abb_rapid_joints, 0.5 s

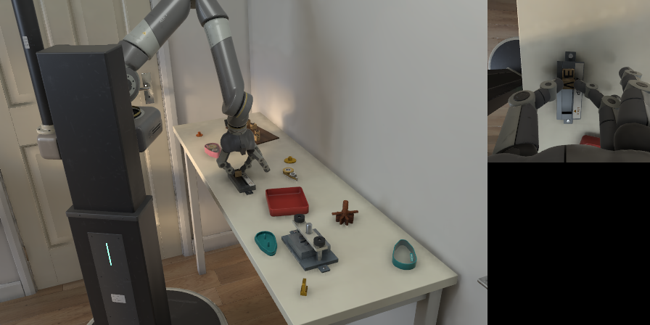R joints 36 48 -46 135 67 60 -106, 211 -327 49, 30 11 -95, 48 -87 5, 19, tips 0 -22 176, 30 98 175, 0 20 178, -30 98 175. Torso joints 861. Base. Camera -1171 -641 749, 88 19 -43, 18 -98 -5
MoveAbsJ [35.8,47.8,-46.1,134.7,67.2,59.9,-105.8], vmax, fine, tool0;
g_MoveTo 18.6;
Set_thumb [0.0,-22.2,175.7];
Set_index [30.3,98.4,175.3];
Set_middle [0.0,19.7,178.0];
Set_ring [-30.3,98.5,175.4];
Set_torso [861.3];
Set_base [0.0,0.0,0.0];

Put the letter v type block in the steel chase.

MoveAbsJ [35.8,48.7,-45.2,134.6,68.8,59.5,-106.4], vmax, fine, tool0;
g_MoveTo 3.7;
Set_thumb [0.0,-13.2,172.2];
Set_index [30.3,99.2,174.8];
Set_middle [0.0,4.8,172.5];
Set_ring [-30.3,98.4,175.4];
Set_base [-0.1,0.0,0.0];
